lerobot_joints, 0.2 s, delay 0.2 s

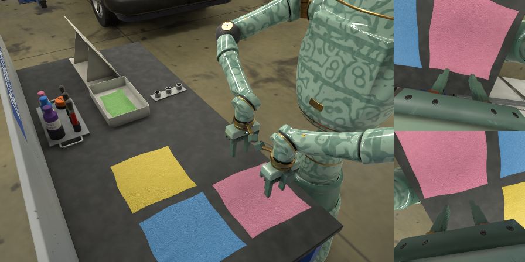R joints 75 17 -107 88 96 -80 11, 415 -58 124, 1 0 -100, 100 -3 1, 46. L joints 79 29 -111 94 97 -76 0, 419 141 123, -1 0 -100, -100 2 1, 46. Torso joints 482. Base. Camera 935 549 885, -37 -66 -65, -87 49 0
{"right_j1.pos": 75.4, "right_j2.pos": 17.4, "right_j3.pos": -107.2, "right_j4.pos": 88.2, "right_j5.pos": 95.9, "right_j6.pos": -80.3, "right_j7.pos": 11.0, "right_grip.pos": 42, "left_j1.pos": 78.6, "left_j2.pos": 29.1, "left_j3.pos": -111.2, "left_j4.pos": 93.7, "left_j5.pos": 96.7, "left_j6.pos": -75.7, "left_j7.pos": 0.3, "left_grip.pos": 42, "t1.pos": 482.1, "forward.pos": 0.0, "left.pos": 0.0, "turn_left.pos": 0.0}

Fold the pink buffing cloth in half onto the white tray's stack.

{"right_j1.pos": 75.4, "right_j2.pos": 17.5, "right_j3.pos": -107.2, "right_j4.pos": 88.2, "right_j5.pos": 95.9, "right_j6.pos": -80.3, "right_j7.pos": 10.9, "right_grip.pos": 42, "left_j1.pos": 78.6, "left_j2.pos": 29.0, "left_j3.pos": -111.2, "left_j4.pos": 93.6, "left_j5.pos": 96.7, "left_j6.pos": -75.8, "left_j7.pos": 0.3, "left_grip.pos": 42, "t1.pos": 482.1, "forward.pos": -4.9, "left.pos": 31.7, "turn_left.pos": -0.1}
